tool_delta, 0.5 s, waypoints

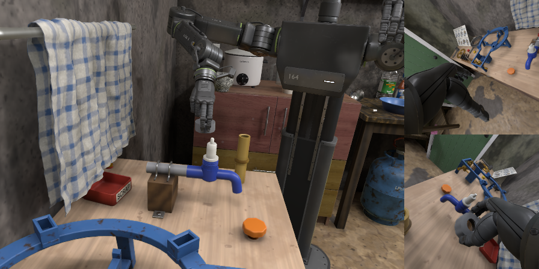R 28 266 771, 0 100 0, -6 0 -100, 49, tips 12 8 105, 20 69 105, 4 70 105, -8 36 47, -18 35 43. L 393 8 660, 0 100 0, 49 0 87, 81, tips 13 10 103, 18 -89 104, 3 -89 105, -11 -90 102, -24 -88 86. Base. Camera 1315, 2 36 93, 100 -6 0

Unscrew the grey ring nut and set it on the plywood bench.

R499498618499499504486t502531493i499486498m501483496r500500500l500499501 L499500500 B500500500
